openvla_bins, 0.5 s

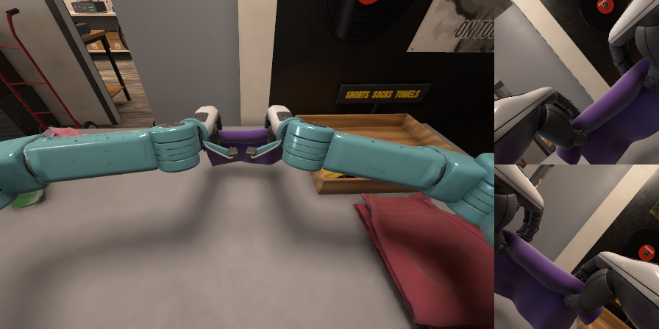R 61 -80 520, -9 27 96, 0 -96 27, 16, tips 15 30 125, 21 61 126, 4 60 126. L -81 -78 521, 9 27 96, 1 96 -27, 17, tips 16 -29 125, 21 -60 126, 4 -61 126. Base. Head 0 43. Camera 1283, 0 -73 -68

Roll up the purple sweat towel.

128 128 128 128 128 128 2 128 128 128 128 128 128 128 128 128 128 127 128 128 128 128 6 128 128 128 128 128 128 128 128 128 128 128 128 128 128
